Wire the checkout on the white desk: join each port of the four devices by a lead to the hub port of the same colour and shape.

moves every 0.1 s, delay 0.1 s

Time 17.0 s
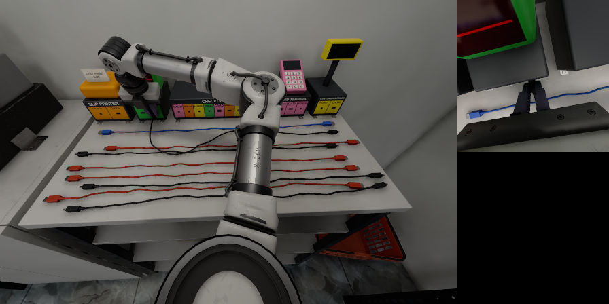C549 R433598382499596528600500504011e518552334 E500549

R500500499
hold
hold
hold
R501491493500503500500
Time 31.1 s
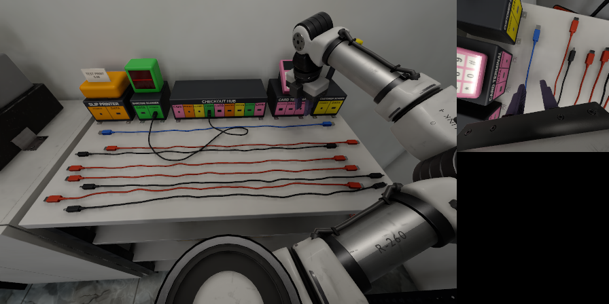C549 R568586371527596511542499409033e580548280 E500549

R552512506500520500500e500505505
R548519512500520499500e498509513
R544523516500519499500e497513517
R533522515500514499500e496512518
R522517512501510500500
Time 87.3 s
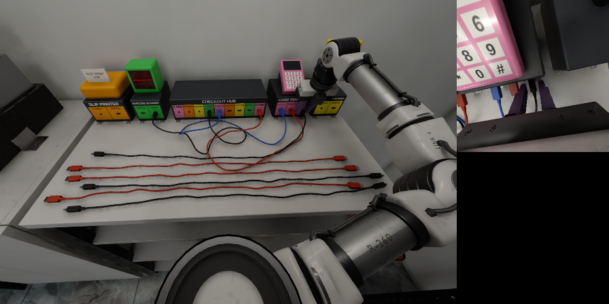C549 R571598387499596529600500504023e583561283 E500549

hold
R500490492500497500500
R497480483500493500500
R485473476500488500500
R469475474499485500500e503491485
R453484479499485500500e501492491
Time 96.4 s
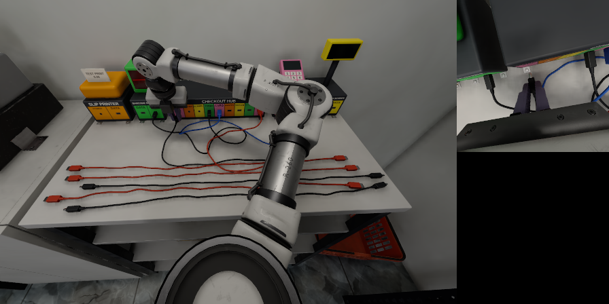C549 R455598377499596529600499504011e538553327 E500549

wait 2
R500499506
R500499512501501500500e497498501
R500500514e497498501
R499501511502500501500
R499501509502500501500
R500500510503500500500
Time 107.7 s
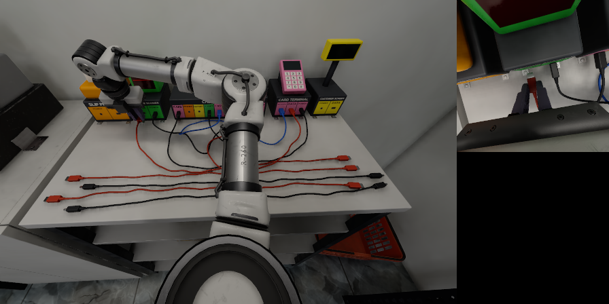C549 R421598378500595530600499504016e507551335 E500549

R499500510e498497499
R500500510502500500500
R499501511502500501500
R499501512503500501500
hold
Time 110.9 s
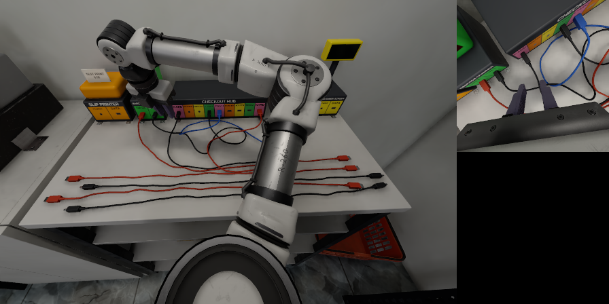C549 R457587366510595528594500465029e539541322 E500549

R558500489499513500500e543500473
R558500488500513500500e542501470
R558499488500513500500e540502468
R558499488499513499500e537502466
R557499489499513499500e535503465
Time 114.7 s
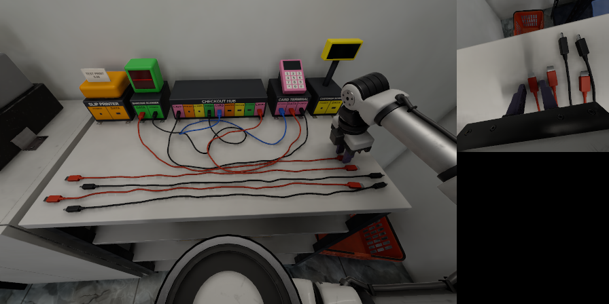C549 R591606338529596502507500400029e588557248 E500549

hold
hold
hold
hold
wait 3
R498489500500499500500e498491499
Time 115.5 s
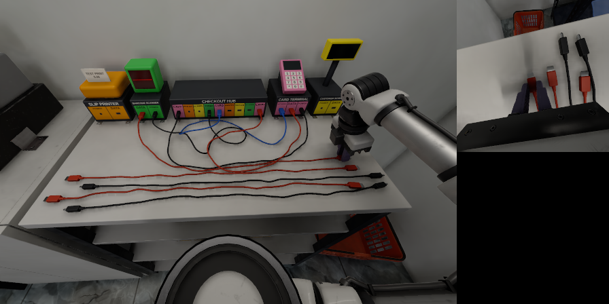C549 R591606338529596502507500400016e588557248 E500549

R495477500500496500500
R488466502500492500500
R482464504500488500500
R477471508500484500500
R474482510500481500500e498493505
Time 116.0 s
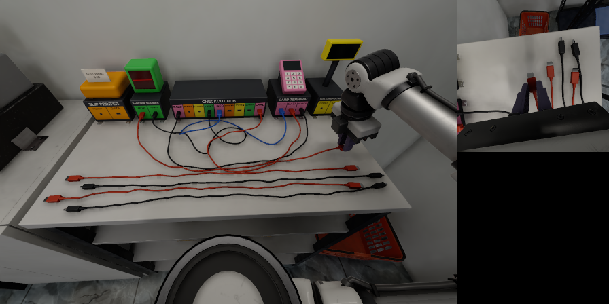C549 R585593339529596505519500402016e587552248 E500549

R473489511500480500500e498495507
R472492512500480500500e499497508
R472493512500480500500
R472494513500480500500
R471494514500480500500
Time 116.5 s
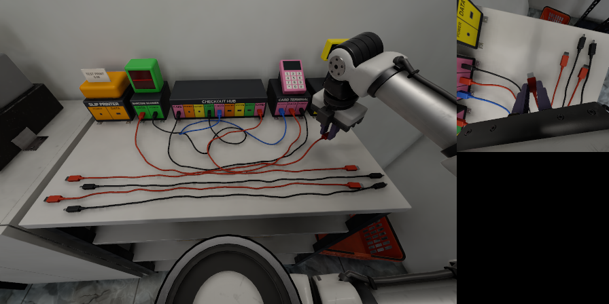C549 R570587345525596516555500416016e586550253 E500549

R470495515500480500500
R470497516500480501500e499501516
R470498517500480501500
R470500518500480500500
R469501519500480500500
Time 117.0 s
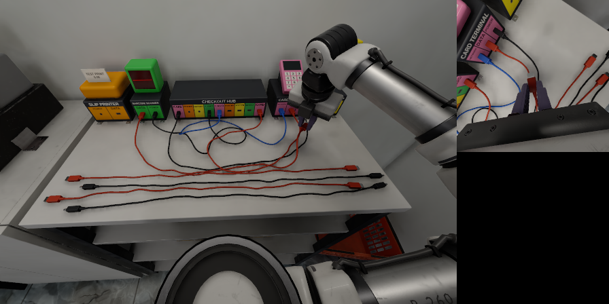C549 R555586354518596523580500440016e586551262 E500549

R468502520500480500500
R467503521500480500500e495502525
R467505522500480500500
R467507524500480500500
R467509525501481501500
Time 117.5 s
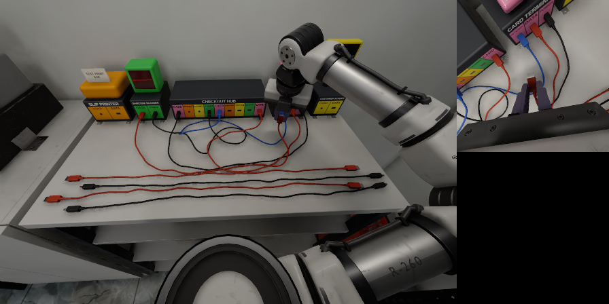C549 R539588364509596527596500471016e583553276 E500549

R467512526501481500500
R468515527500482500500e489509532
R469518527500484500500e488509531
R476517523500488500500e490508524
R484514517501491500500
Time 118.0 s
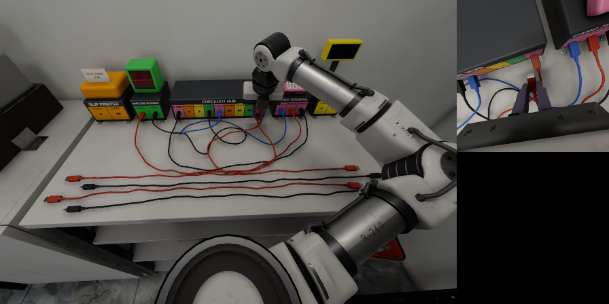C549 R525595376501596529600500498016e579557289 E500549

R492508509
hold
hold
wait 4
R501500500
hold
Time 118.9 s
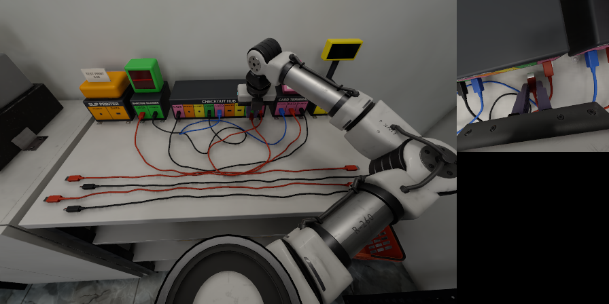C549 R522598380499596529600500504016e577560293 E500549

hold
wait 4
R498500506
R497500512
R497500514
R499501512501500500500
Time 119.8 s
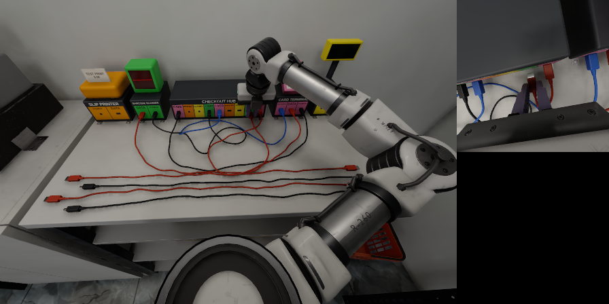C549 R521598383499596529600500504016e575560296 E500549

R499501509502500500500
R499500510503500500500
R499501512
R500501513504499501500
R500501510
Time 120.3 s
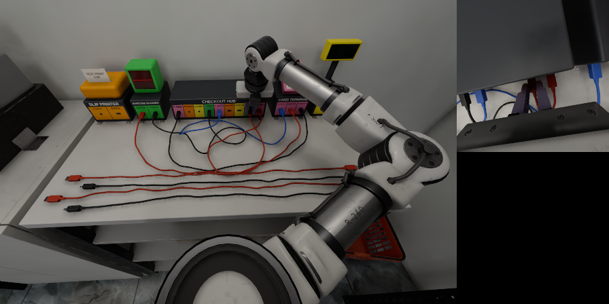C549 R521598386499596530600499504016e574560299 E500549

hold
hold
R499500507503501500500
R500500504502501500500
R500500501501501500500e500497499
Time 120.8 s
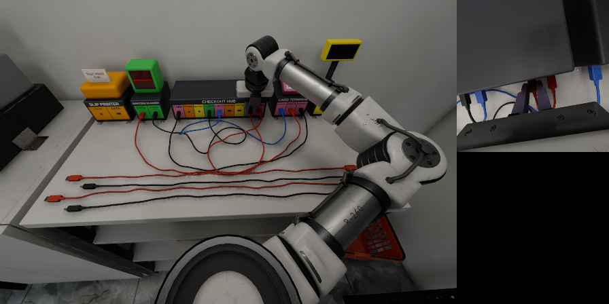C549 R521598386499596529600500505016e574560298 E500549

R500500499500501500500e501496497
hold
hold
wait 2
R500500499499500500513
hold
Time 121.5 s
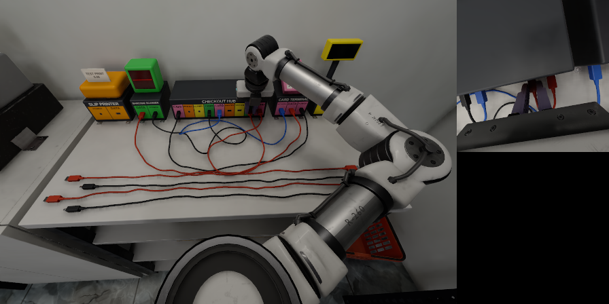C549 R521598386499596529600500504016e574559298 E500549

hold
hold
hold
hold
hold
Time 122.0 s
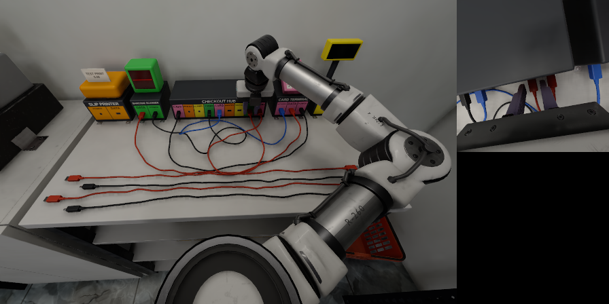C549 R521598385499596528600500504029e574559298 E500549

hold
R500490492500503500500
R502480484500508500500
R509473475501513500500
R517475471500517500500e509481475
R527483471500520500500e511483470
R533492474500521500500
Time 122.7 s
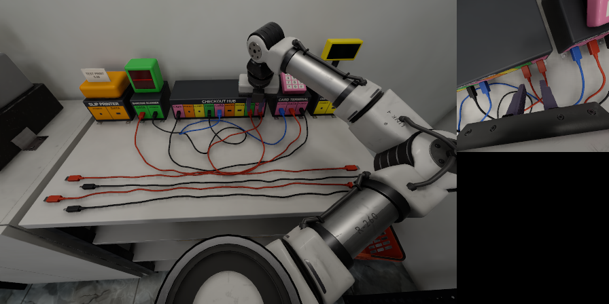C549 R525588375505596529599500484029e578552288 E500549

R536498476500521500500
R536499477500521500500
R536499476499521500500e509495471
R536500476499521500500e508494470
R536500476500521500500e506494471
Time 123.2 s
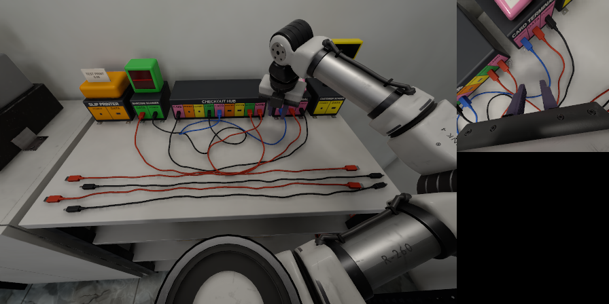C549 R543586363515596525587500450029e583550273 E500549

R536500476500521500500
R536499476500521500500
R536499476500521500500
R535499476500521500500e502496474
R535499476499521500500e501495475
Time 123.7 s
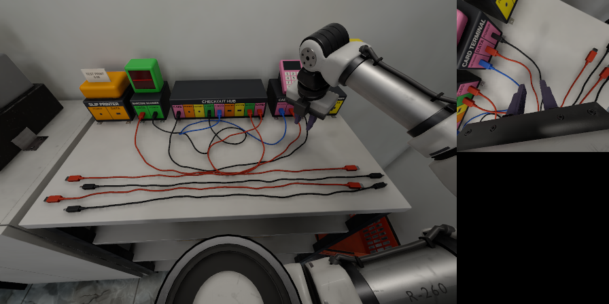C549 R559586352522596519565500424029e585549262 E500549

R535500476499521500500e500495476
R536501476500521500500e501499476
R536506475500521500500e501501475
R536512474500520500500e501503476
R534519474500520499500
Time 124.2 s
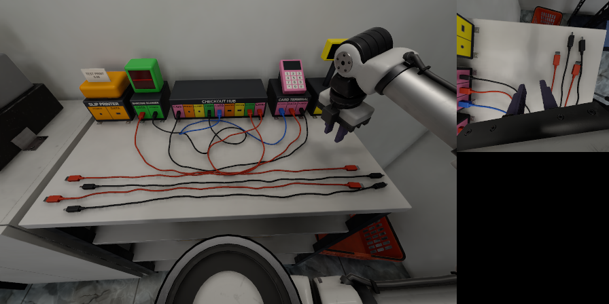C549 R577587340527596510534500406029e586548249 E500549

R532523475500519499500
R526522479500515500500
R519517485500511500500
R510509492500506500500
hold
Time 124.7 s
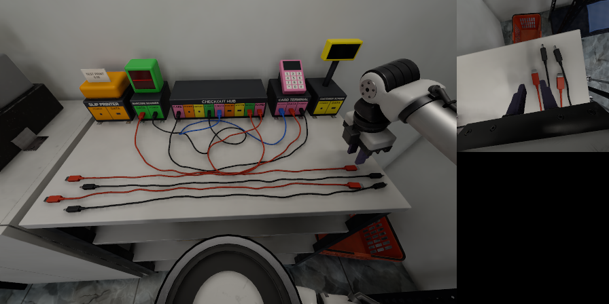C549 R592597328529596501505500400029e587553239 E500549

hold
hold
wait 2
R499500501
hold
hold
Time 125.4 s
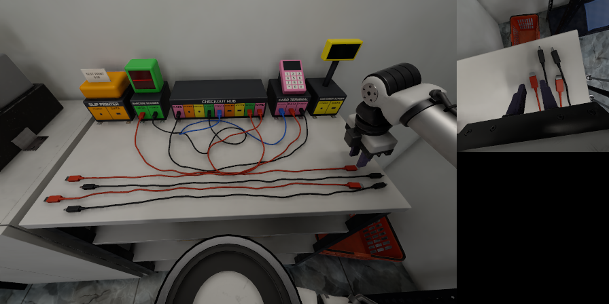C549 R592597328529596501504500400029e587553239 E500549

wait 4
R500511500
R501521499e501506499
R501524499e502509497
R501518499
R500510500
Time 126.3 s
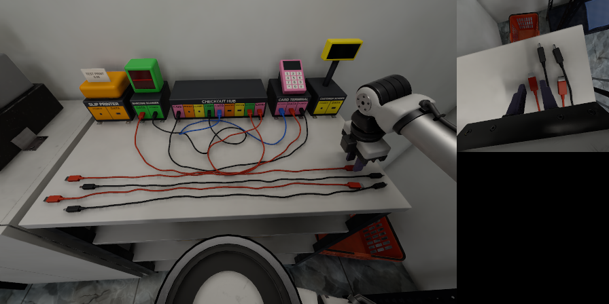C549 R592605328529596501504500400029e587556238 E500549

hold
hold
R500500500500500500471
hold
hold
hold
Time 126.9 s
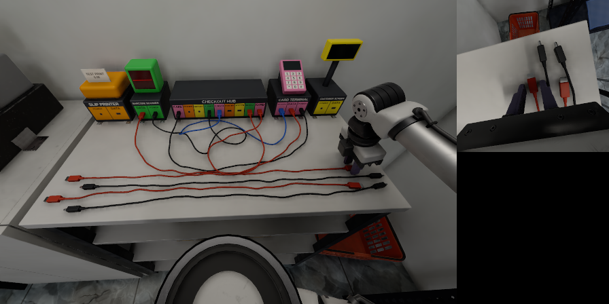C549 R592606328529596501504500400026e588557238 E500549

hold
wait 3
R497489500500498500500
R495477502500495500500
R496469505500489500500
R499470509500485500500e497488503
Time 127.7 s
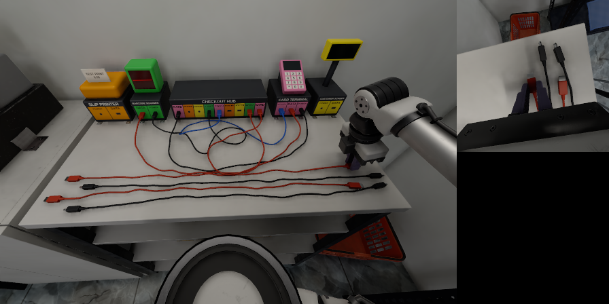C549 R591602328529596502507500400016e587556238 E500549

R503478513499482500500
R505486516500481500500
R507492517500480500500
R508494517500480500500
R507495518500480500500
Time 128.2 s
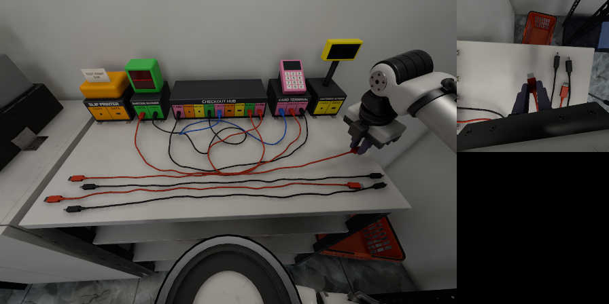C549 R593592334527596510536500407016e587554241 E500549

R507495519500481499500e501502508
R507495519501481499500e501502509
R507496520501480500500e501503511
R506497522500480500500
R506499523500480500500
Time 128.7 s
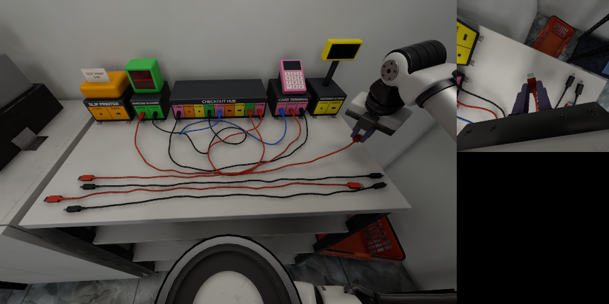C549 R596590344522596519566500425016e588556245 E500549

R505500524500480500500
R506501525500480500500
R506501526500480500500
R505502528501481500500
R505503529501481499500e499505525
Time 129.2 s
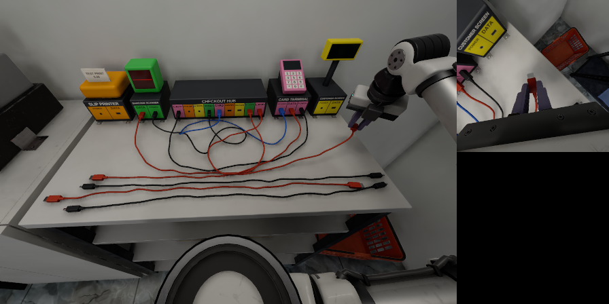C549 R600590357513596525589500455016e589560258 E500549

R505505530500480499500e497503526
R504507531500480500500e496504528
R504508532500481500500
R504511532501482500500
R504514531501484499500
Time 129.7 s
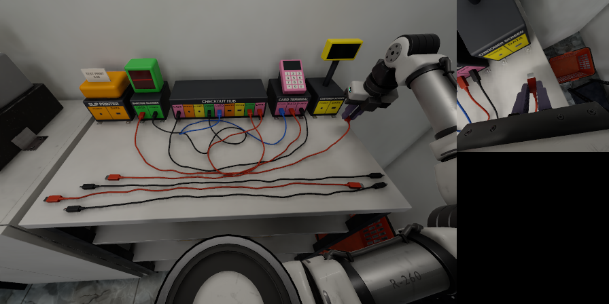C549 R602593373503596528599500487016e586563272 E500549

R503514526500487499500
R502511520500491499500
R501506510500495500500
R501502503
hold
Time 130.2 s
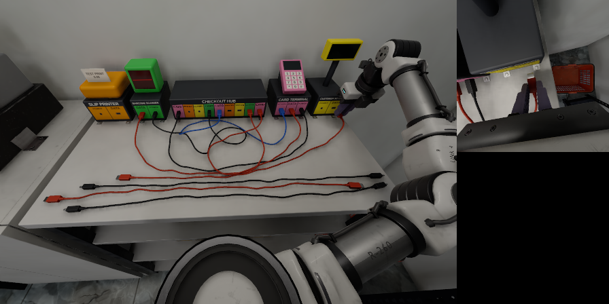C549 R603598383499596529600500504016e584566281 E500549

hold
hold
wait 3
R499500507
R498499513501500500500
R497500515e494496511
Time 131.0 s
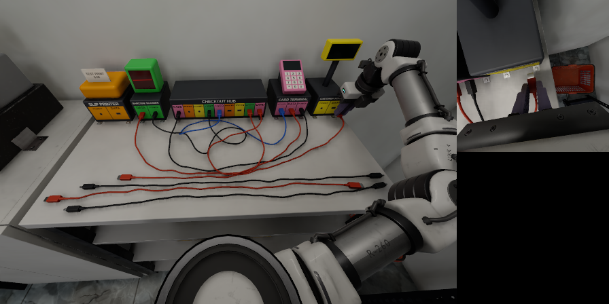C549 R603598385499596529600500504016e583566284 E500549

R499500512502500500500
R500500510502500500500
R499500510
R499500511503500500500
R499501512
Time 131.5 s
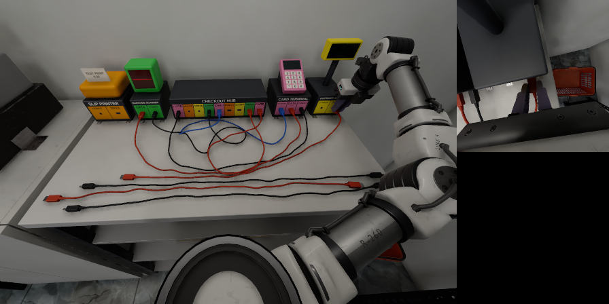C549 R603598389499595530600500504016e581565287 E500549

R499501510
hold
hold
R499501507503500499500
R499500504502500499500
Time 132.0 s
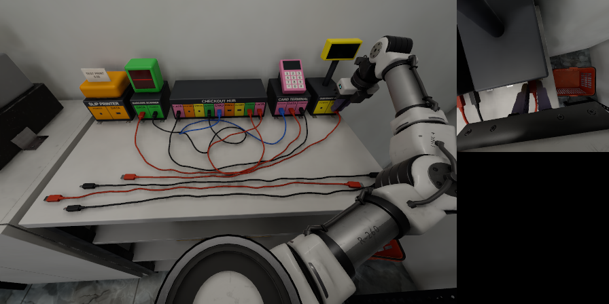C549 R603598390498596530600500505016e581565289 E500549

R499500501501500500500
R499500499500500500500
hold
hold
R499500499499500501513
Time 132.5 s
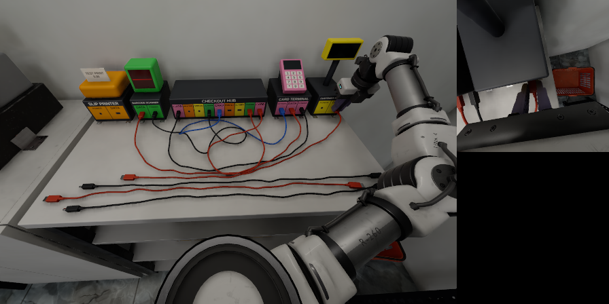C549 R603598389499596529600499504016e581565287 E500549

hold
hold
R499500499500500500500
hold
hold
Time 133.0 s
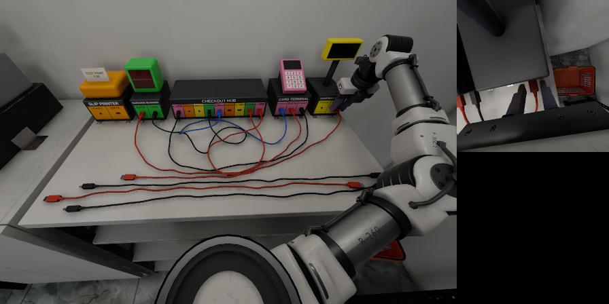C549 R603598389499596529600500504029e581564288 E500549

hold
R500500500
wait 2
R500490493500497500500
R498481484500493500500
R487473475500489500500
R473474471500486500500e510490472
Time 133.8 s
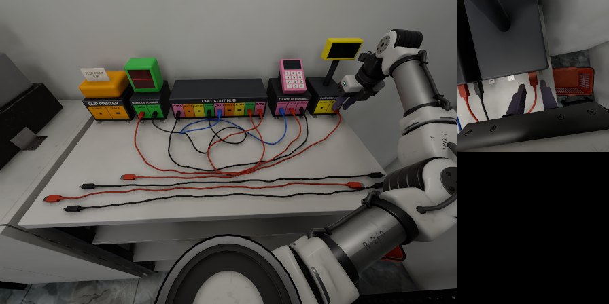C549 R602593385497596529599500510029e582563286 E500549

R459482473500485500500e510495472
R450492477500487500500e508499476
R444500481500488500500e506504482
R443500482500488500500e504502487
R442499481499488501500e503503491
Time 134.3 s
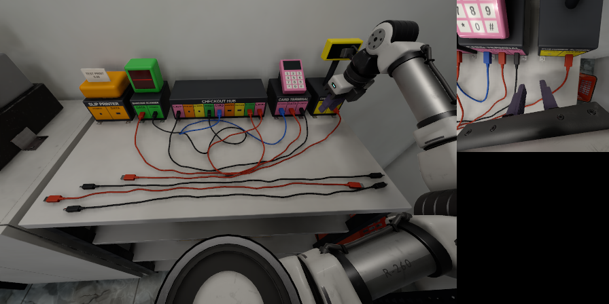C549 R580587373491596528595499532029e586562273 E500549

R443499480499488501500e502502494
R443500481499488501500e502503495
R443501481500488501500e501502498
R443500481500488501500e500501501
R443500481500488500500e499500504
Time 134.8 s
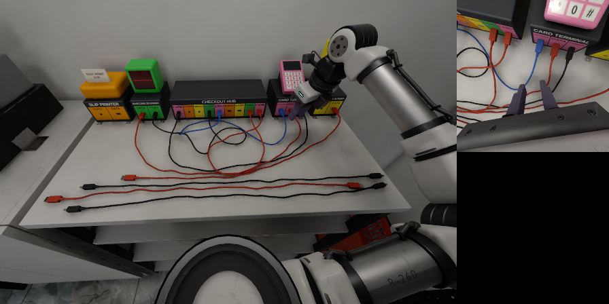C549 R551587364485596525586500551029e587563269 E500549

R443500481499488500500e498499508
R443499481499488500500e497498511
R444499481500488501500e495496514
R444500481500488501500e494496517
R444499481500488501500e493496520
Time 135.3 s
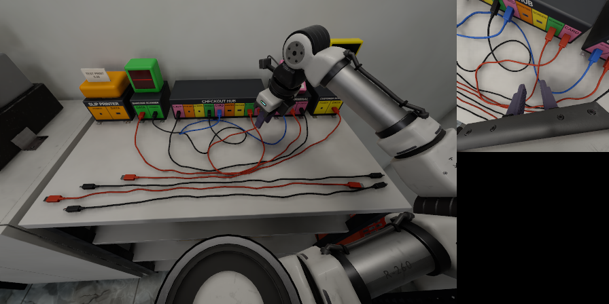C549 R523586354481596522574500567029e586562273 E500549

R444499481500488500500e491494523
R444500480499488500500e489491525
R444500480499488500500e486489528
R444499481500488501500e484490530
R445499481500488501500e481489531
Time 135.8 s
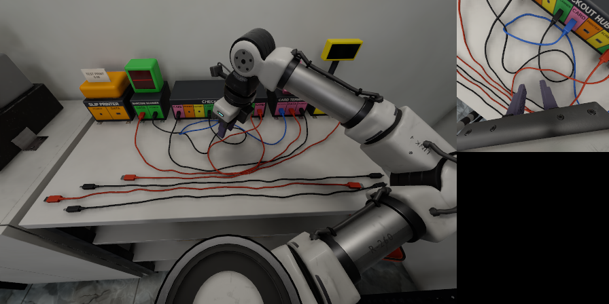C549 R492586344477596517557500582029e579557288 E500549

R445499481500488501500
R445500480500489501500
R444499481500489500500e470486536
R444499481500488500500e466485536
R445500481500488500500e463485534
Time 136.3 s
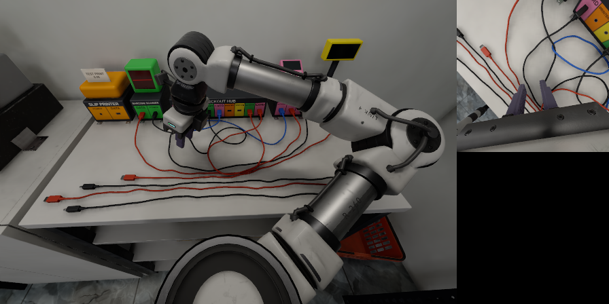C549 R465586334474596512539500592029e565550306 E500549

R445502480499488501500e461489533
R446507480499486501500e459492532
R447512480500485501500
R451519481500484501500
R456523483500484500500
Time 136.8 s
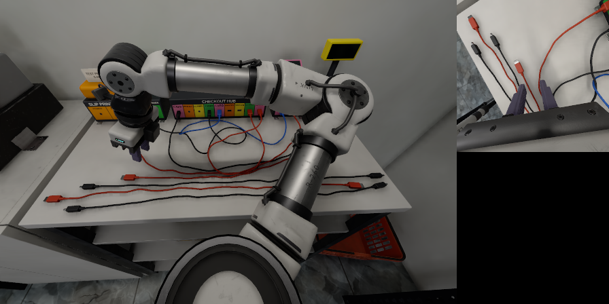C549 R438590324471596504516500599029e544547322 E500549

R467522487500487500500e469508520
R478516491500491501500e480506512
R489509495500495501500e491503505
hold
hold
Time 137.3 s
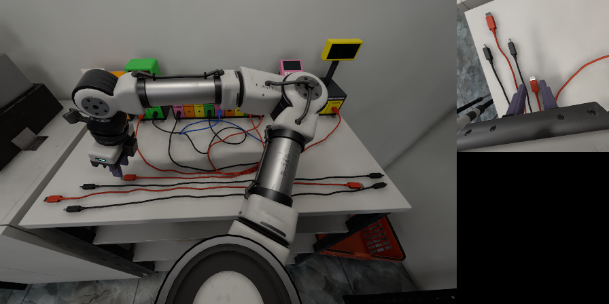C549 R428597320471596500502501600029e534549328 E500549

hold
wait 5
R505510500500499500500
R509519500
R508523500500499500500
R503519501
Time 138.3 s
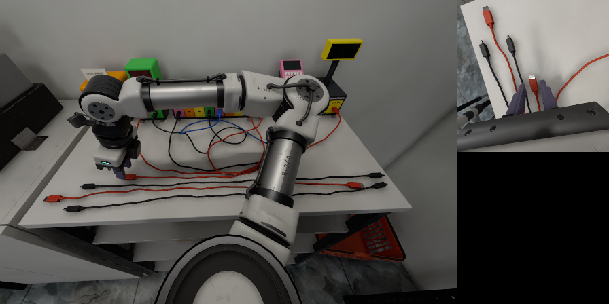C549 R430602320470596500501501600029e537553328 E500549

R500512500
hold
hold
R500499500500500500471
hold
